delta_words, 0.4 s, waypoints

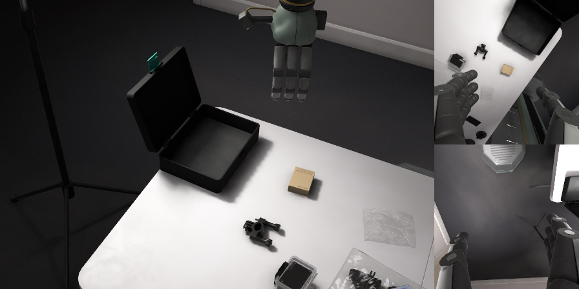R 200 486 1409, 0 100 0, -44 0 -90, 126, tips 0 -75 145, 23 74 147, 0 74 147, -23 74 147. L 148 625 844, 1 100 0, 5 -1 100, 100, tips 0 61 146, 23 -57 147, 0 -57 147, -23 -57 147. Camera 943, 2 69 72, 100 -3 0

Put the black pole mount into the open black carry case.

R right 0 tipaway 0 L left 10 down 44 near 32 ccw 30 close 20t500489499i500511500m500511500r500511500
